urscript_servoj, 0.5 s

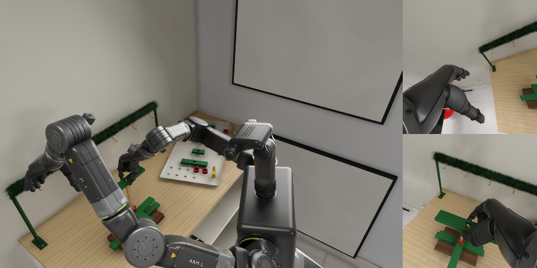R joints 106 24 -66 101 63 -99 100, 536 -25 288, 15 38 -91, 92 -38 -1, 14, tips 16 26 124, 16 65 125, 7 45 63, -10 43 56, -22 42 51. L joints 125 15 -47 43 52 -110 18, 594 203 479, 0 0 -100, -100 0 0, 96, tips 15 12 123, 21 -106 124, 4 -106 125, -13 -107 122, -28 -104 102. Torso joints 215. Base. Camera 90 654 1031, 18 -79 -58, -98 -21 -2
servoj([1.8586, 0.4140, -1.1553, 1.7555, 1.0990, -1.7339, 1.7400]) # right
rq_move(218) # right
set_thumb([0.016, 0.026, 0.124]) # right
set_index([0.016, 0.065, 0.125]) # right
set_middle([0.007, 0.045, 0.063]) # right
set_ring([-0.010, 0.043, 0.056]) # right
set_little([-0.022, 0.042, 0.051]) # right
servoj([2.1872, 0.2578, -0.8159, 0.7501, 0.9146, -1.9191, 0.3167]) # left
rq_move(0) # left
set_thumb([0.015, 0.012, 0.123]) # left
set_index([0.021, -0.106, 0.124]) # left
set_middle([0.004, -0.106, 0.125]) # left
set_ring([-0.013, -0.107, 0.122]) # left
set_little([-0.028, -0.104, 0.102]) # left
set_torso([0.215])
set_base([0.000, 0.000, 0.0000])

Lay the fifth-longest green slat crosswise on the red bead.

servoj([1.8439, 0.4186, -1.1604, 1.7714, 1.0889, -1.7287, 1.7500]) # right
rq_move(254) # right
set_thumb([0.018, 0.047, 0.118]) # right
set_index([0.019, 0.046, 0.119]) # right
set_middle([0.007, 0.044, 0.063]) # right
set_ring([-0.010, 0.043, 0.055]) # right
set_base([0.000, 0.000, -0.0001])
